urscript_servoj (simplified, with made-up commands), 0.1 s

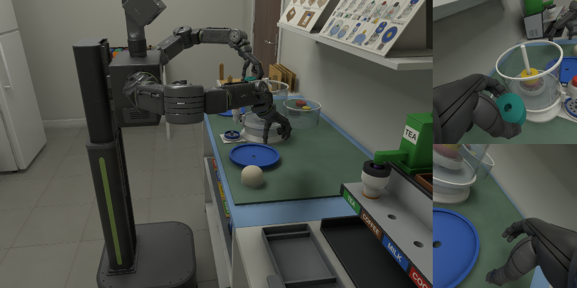R joints 121 69 -124 119 75 -49 38, 502 -255 132, 0 0 -100, 95 32 0, 64, tips 13 1 105, 20 78 105, 5 77 105, -9 34 55, -18 33 50. L joints 118 59 -109 102 118 -53 8, 515 180 227, -18 -26 -95, -82 58 0, 49, tips 12 -7 104, 20 -69 105, 5 -69 105, -9 -35 48, -18 -34 43. Torso joints 638. Base. Camera 173 -1239 603, 12 89 -43, 99 -13 -1
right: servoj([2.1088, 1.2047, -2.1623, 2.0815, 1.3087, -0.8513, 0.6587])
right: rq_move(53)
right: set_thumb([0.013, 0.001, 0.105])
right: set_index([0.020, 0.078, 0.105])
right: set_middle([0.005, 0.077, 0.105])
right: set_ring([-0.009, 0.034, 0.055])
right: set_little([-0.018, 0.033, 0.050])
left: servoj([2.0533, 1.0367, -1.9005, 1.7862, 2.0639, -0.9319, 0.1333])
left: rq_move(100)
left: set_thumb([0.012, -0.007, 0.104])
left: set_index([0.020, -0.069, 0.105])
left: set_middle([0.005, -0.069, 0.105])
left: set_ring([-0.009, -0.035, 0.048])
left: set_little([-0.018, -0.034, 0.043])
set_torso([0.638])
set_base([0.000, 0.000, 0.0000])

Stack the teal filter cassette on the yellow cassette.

right: servoj([2.1069, 1.2054, -2.1632, 2.0816, 1.3067, -0.8487, 0.6592])
right: rq_move(52)
right: set_ring([-0.009, 0.034, 0.056])
left: servoj([2.1340, 0.8874, -1.8685, 1.7180, 2.0780, -0.9682, 0.2881])
left: rq_move(146)
left: set_thumb([0.013, -0.024, 0.103])
left: set_index([0.020, -0.061, 0.104])
left: set_middle([0.005, -0.059, 0.103])
left: set_little([-0.018, -0.035, 0.043])
set_base([0.000, 0.000, 0.0001])
